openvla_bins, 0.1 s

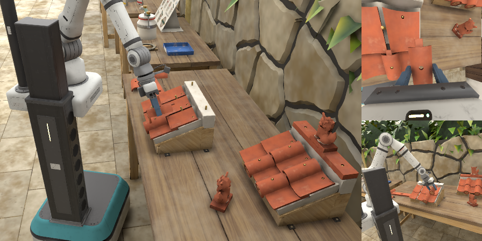R -92 -36 1355, 29 92 27, 21 22 -95, 55. Base. Camera 880, 4 -85 -53

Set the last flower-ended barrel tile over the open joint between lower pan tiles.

122 119 143 136 127 130 107 128 128 128
